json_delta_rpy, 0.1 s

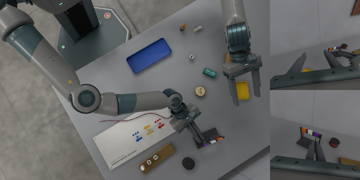R 898 76 845, 85 6 -52, 7 -100 0, 8. L 853 293 1003, 83 -22 -52, -26 -97 0, 80. Base. Camera 653 -109 1892, -10 8 -99, 61 80 0

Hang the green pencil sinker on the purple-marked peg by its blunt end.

{"right": {"position": {"x": -10.9, "y": -1.1, "z": 8.2}, "grip": 0.07}}
